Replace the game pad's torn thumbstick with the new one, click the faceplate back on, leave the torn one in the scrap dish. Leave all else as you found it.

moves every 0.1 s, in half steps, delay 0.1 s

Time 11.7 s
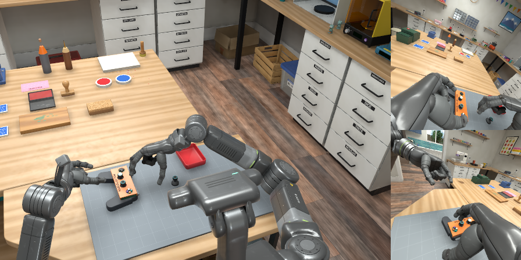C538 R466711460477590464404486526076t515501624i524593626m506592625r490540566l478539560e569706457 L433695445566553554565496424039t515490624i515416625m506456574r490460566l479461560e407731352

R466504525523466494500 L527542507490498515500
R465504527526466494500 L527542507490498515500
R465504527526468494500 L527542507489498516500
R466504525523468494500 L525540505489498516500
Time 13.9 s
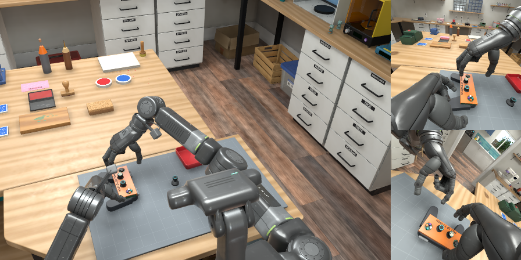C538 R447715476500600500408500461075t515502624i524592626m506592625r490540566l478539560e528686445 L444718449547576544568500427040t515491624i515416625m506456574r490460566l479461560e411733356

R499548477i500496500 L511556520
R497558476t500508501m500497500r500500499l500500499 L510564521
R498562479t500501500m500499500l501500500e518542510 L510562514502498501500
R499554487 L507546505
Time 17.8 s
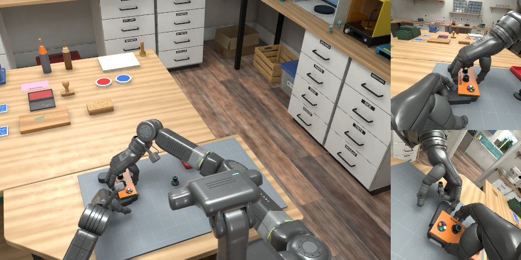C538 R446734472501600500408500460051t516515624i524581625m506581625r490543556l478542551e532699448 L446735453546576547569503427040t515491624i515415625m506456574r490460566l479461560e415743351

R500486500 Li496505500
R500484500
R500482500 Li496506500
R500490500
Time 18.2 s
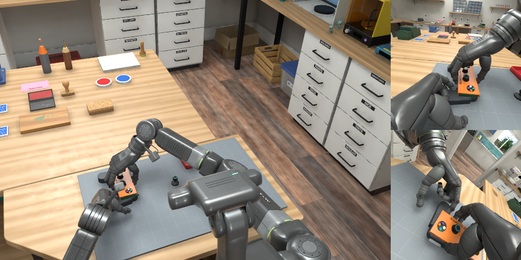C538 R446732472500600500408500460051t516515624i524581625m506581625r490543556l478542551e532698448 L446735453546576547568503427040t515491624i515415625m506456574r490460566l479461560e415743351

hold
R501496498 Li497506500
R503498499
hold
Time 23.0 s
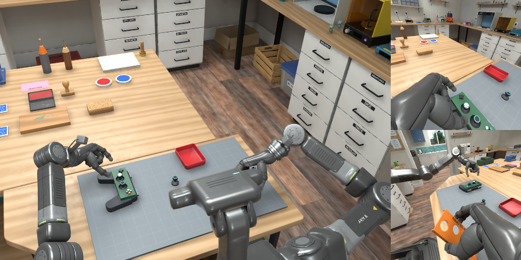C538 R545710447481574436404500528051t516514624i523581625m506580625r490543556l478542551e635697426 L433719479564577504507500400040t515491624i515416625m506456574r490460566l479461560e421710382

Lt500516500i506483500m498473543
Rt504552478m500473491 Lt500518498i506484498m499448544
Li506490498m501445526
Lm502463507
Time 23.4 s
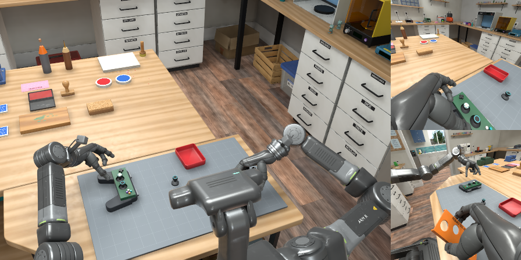C538 R545711447481574436404500528051t516515624i523581625m506580625r490543556l478542551e635697426 L433719479564577504507500400076t515506625i521398625m504432618r490460566l479461560e421710382

Lm501484500
hold
hold
hold
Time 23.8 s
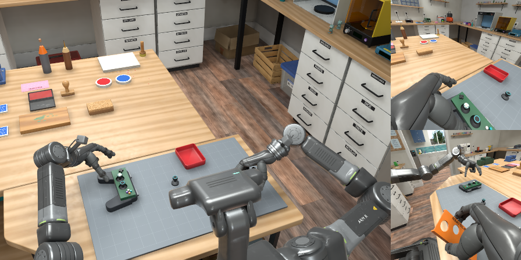C538 R545711447481574436404500528051t515515624i523581625m506581625r490543556l478542551e635697426 L433719479564577504507500400096t515512623i524396625m506394626r490460566l479461560e421710382

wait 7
Rt504550480i498474494m499474492 L501498498t500491502i500504501m500503500
Rt503543486i499478496m499478494 L504500498t500485502i500509501m500509500
Rt502535490i499482497m500482495r500501499l500500499 L507502497t500484501i500510500m500511500
Rt501527494i499486498m501486497 L507504497500502500500t500489500m500511500
Rt501523496i499488499m501488498 L507504497t500491500i500502498m500512500
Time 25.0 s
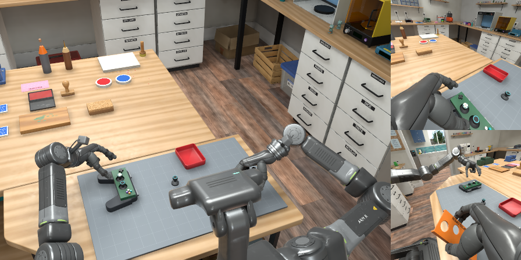C538 R545711447481574436404500528052t514514624i524581625m506581626r490544555l478542550e635697426 L434720479564577504507500400073t515495625i524409627m506406625r490460566l479461560e421711382

Rt501521496i499490499m500489498 L508504498t500488500i500505499m500512500
Rt502519497i499491499m500490498r500499500l501500501 L511504498t500487500i500510500m500512500
Rt502518497i499492499m500491498 L514504497t500490500i500511500m500512500
Rt502517498i499493499 L514506497t500491500i500511500m500512500
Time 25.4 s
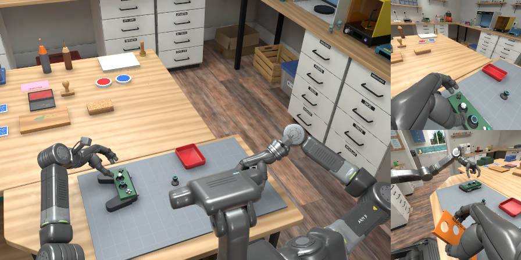C538 R545711447481574436404500528053t514513624i524581625m507581626r490543555l478542550e635697426 L435721479564577504506500400051t515483625i524416626m506419626r490460566l479461560e422712382

Rt502516498m500492498 L511508498t500498500i500511500m501505500
Rt501515498 L511506498t500497500i500507500m501506500
Rm500493499 L511504498t500498500i500506500
Ri499494500 L509504497t500497499i500502499m500503499
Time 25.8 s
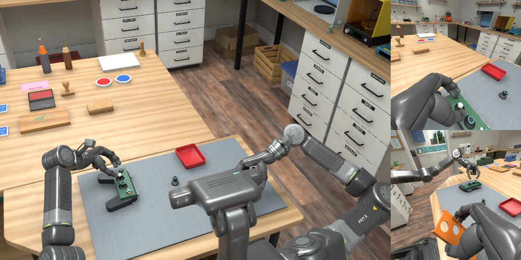C538 R545711447481574436404500528053t515513624i524581625m507581625r490543555l478542551e635697426 L438722479564577504506500400035t515478625i524427626m507429626r490460566l479461560e422714382

L507504497500502500500t500492498i500505499m499504499r500500498l500500498
Rt501514499 L507502497t500499500i500502500m499500500r500500501l501500500
L505502496m500499500r500500501
Rt502514499 L502510497t500503501r500500501l500500501
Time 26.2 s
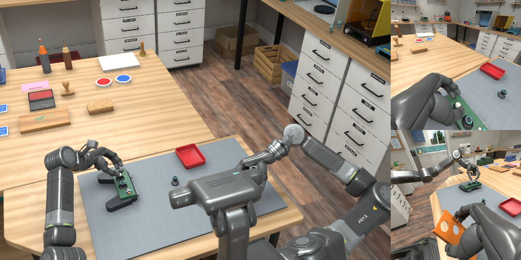C538 R545711447481574436404500528053t515513624i524581626m507581626r490543555l478542551e635697426 L440724479564577503505500400028t515474624i524431625m506431625r490460566l479461559e423715382

L499518497
L499524497t500501500
L499524497
hold
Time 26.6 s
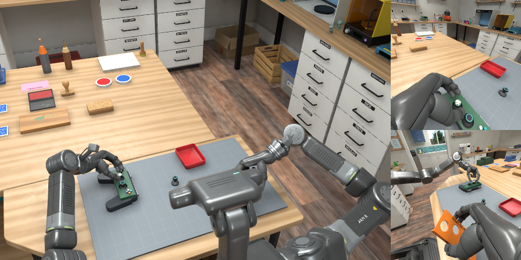C538 R545711447481574436404500528053t516513624i524581626m507581626r490543555l478542551e635697426 L440728479564577503505500400030t515475625i524431626m506430625r490460566l478461560e423718381

L499504497
hold
L499498497
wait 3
L501496498
hold
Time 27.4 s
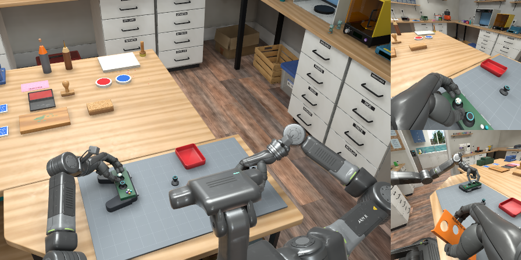C538 R545711447481574436404500528053t516513624i524581626m507581626r490543555l478542551e635697426 L440729479564577503505500400030t515476625i524431625m506430625r490460566l478461560e423718381

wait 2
Lt500494500i500505500m500504500
hold
Li500506500m500504501
Lt500495500i500506500m500504500
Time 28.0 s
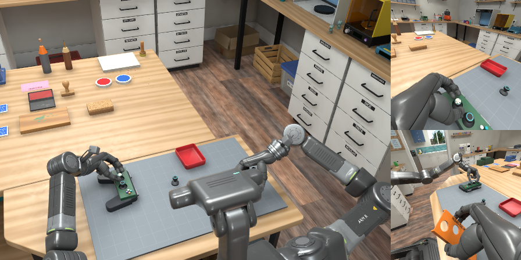C538 R545711447481574436404500528053t516513624i524581626m507581626r490543555l478542551e635697426 L440729480564577503505500400022t515472625i524435626m506433625r490460566l478461560e423718381

Lt500496500i500506500m500505500
Lt500495500i500506500m500505500
Lt500497500i500506500m500502500
Lt500500499m500499500
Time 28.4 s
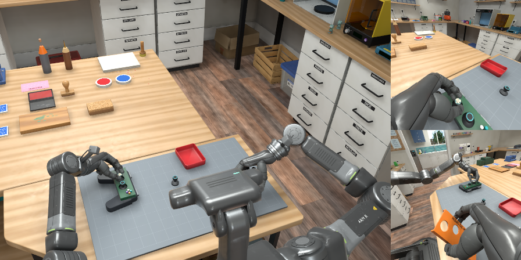C538 R545711447481574436404500528053t516513624i524581626m507581626r490543555l478542551e635697426 L440729480564577503505500400013t515468625i524441626m506438626r490460566l478461560e423718381

Lt500493497i499503498m500504498r500500499l501500499
Lt501488496i499504497m500507497r500500497l501500497
L499492497t502487497i499504498
L499480497m499506498r500500497l501500497
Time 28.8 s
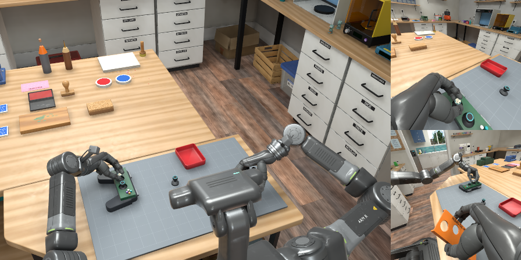C538 R545711447481574436404500528053t516513624i524581626m507581626r490543555l478542551e635697426 L440729480564577503505500400010t515466624i524444625m507438625r490460564l479461558e423718381

L499466497r500500497l501500497
L499456497t501490497r500500497
L509450501502498501500i499504499m500509497r500500497l500500498e497472508
L525442510500494500500t499491497m500509496r500500497l500500498e503470509
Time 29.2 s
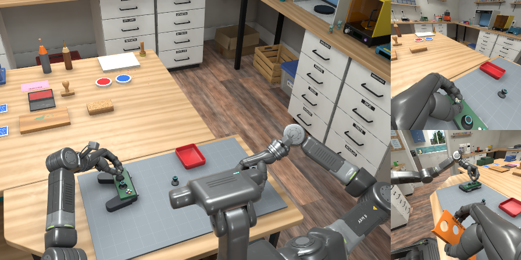C538 R545711447481574436404500528053t516513624i524581626m507581626r490543555l478542551e635697426 L440724480564577503505500400007t516464624i524446625m506437626r490460561l479461555e423715382

L549452524500486500500
L576472538501480498500t499490497i499502499m500510496r500499498l500499498
L592494546500478500500
L596502547500476500500t499489496
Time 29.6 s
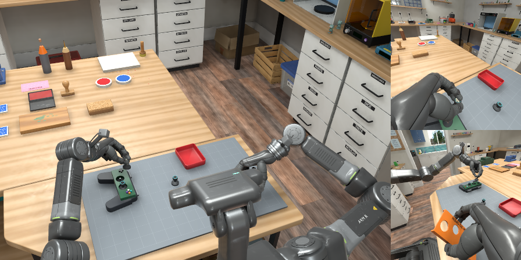C538 R545711447481574436404500528053t516513624i524581626m507581626r490543555l478542551e635697426 L452715486564576510515500401006t516464624i523447624m506438626r490460558l479460552e427712387

L595500546502476501500r499499499l500499499
R498496496 L596500547503474499500t499488496
L596500547501476498500m500510495r500499499l500499499e557486534
L598500548500476500500m500511495r500499499e554468535
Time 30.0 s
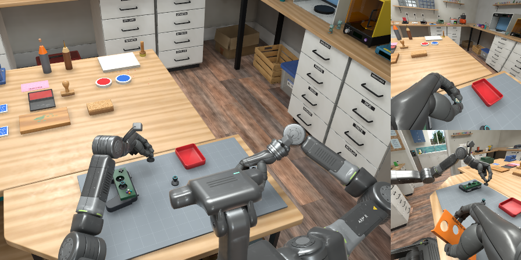C538 R545711447481574436404500528053t516513624i524581626m507581626r490543555l478542551e635697427 L468716495561577519530500405006t516464624i523447624m506438626r490459557l478459551e435713391

L595500549500476500500t499488496r500498499e552450534
L596500547500474500500t499486495i500503499e559440534
L587508543500476500500e567442529
L579526537502478501500e571456524
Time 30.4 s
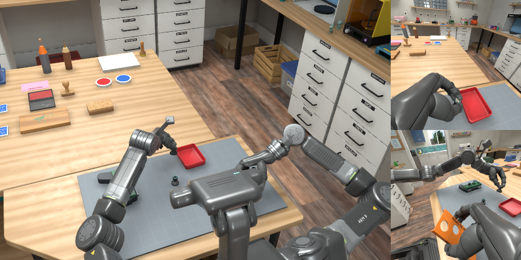C538 R545710447482574436404500528053t516513624i524581626m507581626r490543555l478542551e635698427 L488717506557577529545500411006t516464624i523447624m507438626r490457556l478459551e446704398

L552540526503484499500i499502499m499512494e556478517
L525544513e529494508
L503534502e508502503
L496518495
